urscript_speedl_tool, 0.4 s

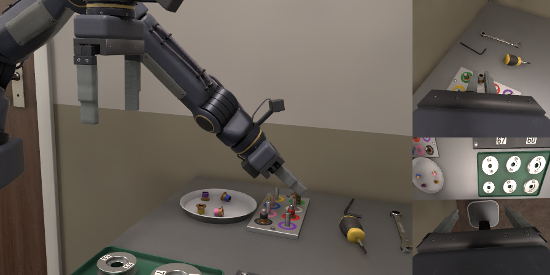R -128 90 569, 0 100 0, -27 0 -96, 110. L 188 269 772, 75 66 0, 0 0 -100, 14. Camera 327, 1 22 98, 100 -3 0

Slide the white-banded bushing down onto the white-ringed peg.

speedl(in_tool([0.000, 0.000, 0.000, 0.00, 0.00, 0.00]), a=5) # right
rq_move(0) # right
speedl(in_tool([-0.019, 0.000, 0.001, 0.00, 0.00, 0.00]), a=5) # left
rq_move(233) # left
